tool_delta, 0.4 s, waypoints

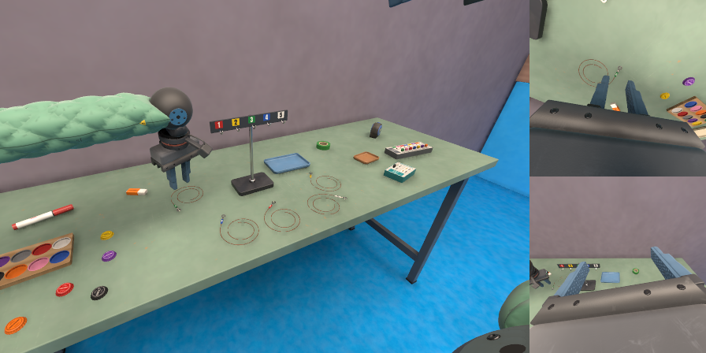R 277 -59 541, -39 21 90, 86 -26 44, 110. L -230 353 555, -14 98 14, -60 3 -80, 30. Camera 1318, 0 52 85, 100 0 0

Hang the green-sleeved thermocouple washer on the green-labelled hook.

R500500500500500500500 L468505567507462530500
